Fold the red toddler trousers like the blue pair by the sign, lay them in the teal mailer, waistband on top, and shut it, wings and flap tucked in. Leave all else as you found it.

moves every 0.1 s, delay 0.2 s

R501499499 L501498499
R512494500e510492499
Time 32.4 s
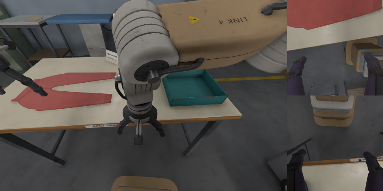C545 R504587295500600500400500505126t500426646i500574647e556507291 L404560317500600500600500495126t500575646i500426647e394485263

R528487501e527479496
R540483501e538470491
R544482500e541467486
R543482500e539473485
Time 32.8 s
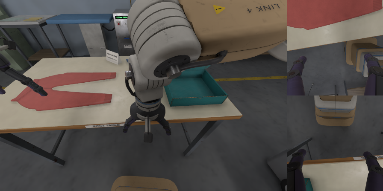C545 R512583295500600500400500505126t500426646i500574647e562503291 L404560317500600500600500495126t500575646i500426647e395485263

R542481501
R543481502
R542482502
R543482501
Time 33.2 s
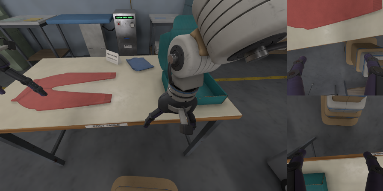C545 R529576296499600500400499505126t500426646i500574647e580492285 L404560317500600500600500495126t500575646i500426647e394485263

R543482501e534488479
R542481502e530486474
R542481501e529490475
R542482501e527494477
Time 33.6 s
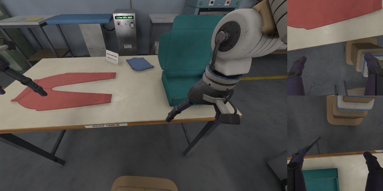C545 R547569297499600500400499505126t500426646i500574647e596488279 L404560317500600500600500495126t500575646i500426647e394485263

R542482502e523491473
R542482502e519492474
R542482501e518496477
R543482501e516498480
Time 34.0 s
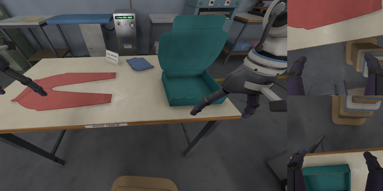C545 R564562298499600500400499505126t500426646i500574647e609484267 L404560317500600500600500495126t500575646i500426647e394485263

R543482502e510495478
R531486501e502493483
R515492500e498495492
Re496497500
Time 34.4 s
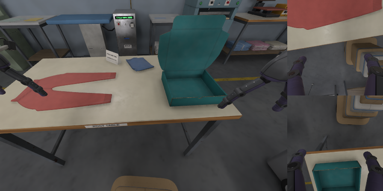C545 R581555299499600500400499505126t500426646i500574647e616483257 L404560317500600500600500495126t500575646i500426647e394485263

hold
hold
hold
hold
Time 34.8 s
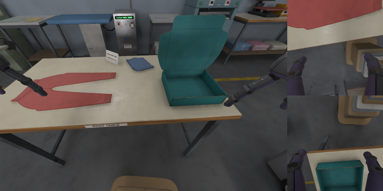C545 R583554300500600500400500505126t500426646i500574647e616482254 L404560318500600500600500495126t500575646i500426647e394485263

R501498498
hold
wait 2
B501502500
B504508501
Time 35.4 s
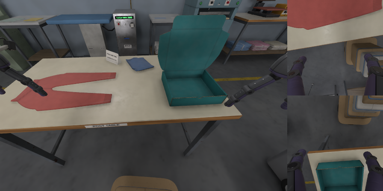C545 R583554299500600500400500505126t500426646i500574647e616482254 L404560317500600500600500495126t500575646i500426647e394485263

B508516503
B512524505
B516532506
B520539507
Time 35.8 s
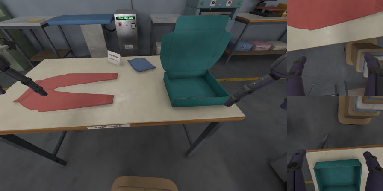C545 R583554300500600500400500505126t500426646i500574647e616482254 L403560318500600500600500495126t500575646i500426647e394485263

B523546508
B526552509
B528556510
B530560511
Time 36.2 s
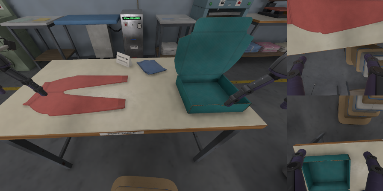C545 R583554300500600500400500505126t500426646i500574647e618482253 L403560318500600500600500495126t500575646i500426647e396485262

B531562511
L500499498 B532564511
B533565512
B533565512
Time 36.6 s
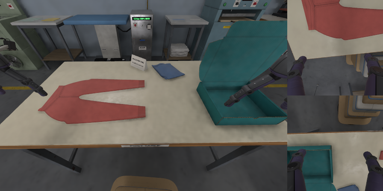C545 R583554300500600500400500505126t500426646i500574647e616482254 L404560318500600500600500495126t500575646i500426647e394485263

B532564511
B529560511
B528556510
B526552509
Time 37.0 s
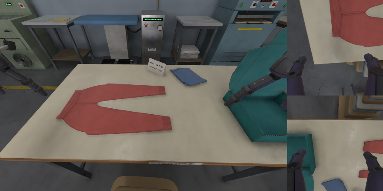C545 R583553299500600500400500505126t500426646i500574647e619482252 L404561317500600500600500495126t500575646i500426647e397485261

B522545508
B520539507
B516531506
B512524505
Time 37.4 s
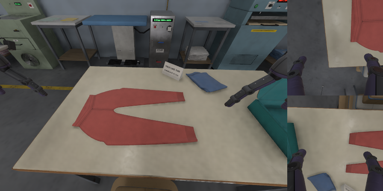C545 R584553299500600500400500505126t500426646i500574647e619482252 L404560317500600500600500495126t500575646i500426647e396485261

B508516503
hold
hold
hold
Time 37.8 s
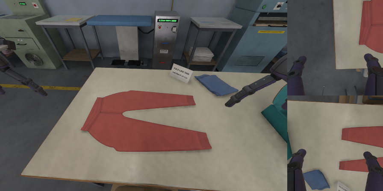C545 R584553299500600500400500505126t500426646i500574647e617482253 L404560317500600500600500495126t500575646i500426647e395485262

hold
hold
hold
L500498499501500499500
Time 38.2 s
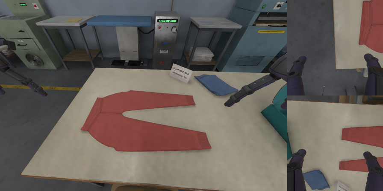C545 R583554300500600500400500505126t500426646i500574647e616482254 L404560317500600500600500495126t500575646i500426647e394485263

L499497499503499498500
L497496501504497496500
L496495502506496495500
L495495504508495493500e484508485
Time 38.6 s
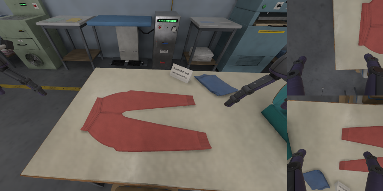C545 R583554299500600500400500505126t500426646i500574647e616482254 L403560318502600502600498496126t500575646i500426647e392486262

L494494505510494490500e480511480
L495493506512494488500e477516478
L497493507513493486500e475522477
L501492510514493484500e473528477
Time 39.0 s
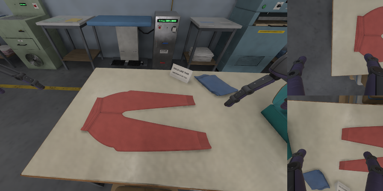C545 R583554300500600500400500505126t500426646i500574647e616482254 L401558320514598515599486503126t500575646i500426647e386489255

R501499499 L505490513516494481500e472535478
L510488516517495479500e474541481
L516484519518495476500e476548487
L522480520518496474500e479554493
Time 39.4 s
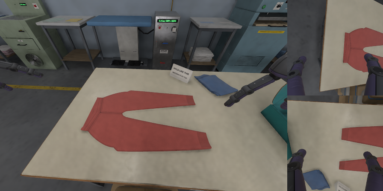C545 R583554300500600500400500505126t500426646i500574647e616482254 L403555326535586537592461506126t500575646i500426647e375501246

L526481518515498474500e483556500
L526491514509500477500e490551509
L525505509502501481500e495544515
L527517505496502486500e498539518
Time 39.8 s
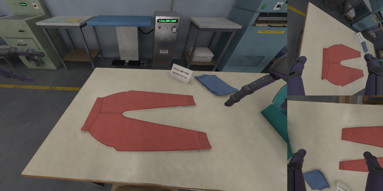C545 R584553300500600500400500505126t500426646i500574647e616482254 L412547335559558556571430497126t500575646i500426647e366522242

L532523502493505490500e503531523
L539524500492508493500e506524527
L544522498491510496500e508516533
L547520496491512499500e512512537
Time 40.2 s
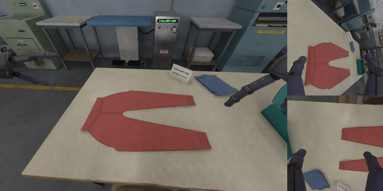C545 R584554300500600500400500505126t500426646i500574647e616482254 L425555337572548549556417499126t500575646i500426647e365538249

L549517494492513503500e515504538
L548516491493514506500e516495539
L544513489494514509500e518487537
L537512488495513512500e520483536
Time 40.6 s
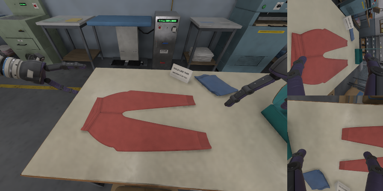C545 R584554300500600500400500505126t500426646i500574647e616482254 L445564336579554529556417499126t500575646i500426647e370543263

L530512488496512516500e523475533
L522512488498510518500e522471528
L512510490499508520500e522466523
L503508493500506521500e523464519
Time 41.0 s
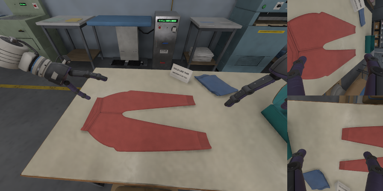C545 R583554299500600500400500505126t500426646i500574647e616482254 L459570331571569511570429493126t500575646i500426647e377536278

L494507496501504521500e522463513
L488504498502502521500e521462508
L482500500502500521500e519464504
L478497502503498520500e521465502
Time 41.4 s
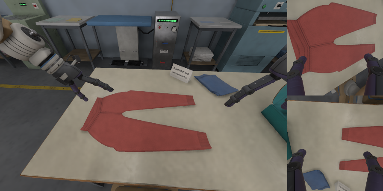C545 R583554299500600500400500505126t500426646i500574647e616482254 L458574328549587507587452487126t500575646i500426647e385521285

L476494503503497518500e518468498
L475492503503497517500e516471496
L476491503503496515500e514475495
L478490503504496513500e513479495
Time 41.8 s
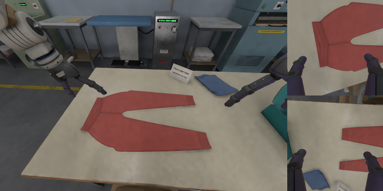C545 R583554299500600500400500505126t500426646i500574647e616482254 L448574330523597511597478488126t500575646i500426647e392507285

L481491502503496511500e510483495
L484492501502497509500e509487497
L488493500502498506500e506490497
L494495500
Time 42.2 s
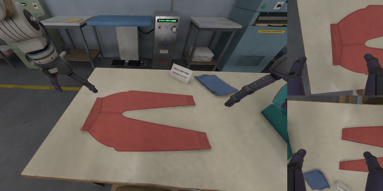C545 R583553299500600500400500505126t500426646i500574647e616482254 L439570331505599516600496493126t500575646i500426647e397498282

hold
L500499499500500501500
hold
hold
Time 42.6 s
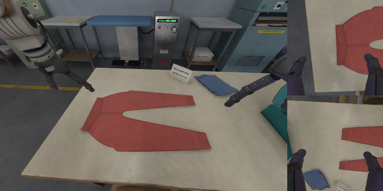C545 R583554299500600500400500505126t500426646i500574647e616482254 L436569332501599517600500494126t500575646i500426647e398495281

hold
hold
L500498498
hold
L499498498
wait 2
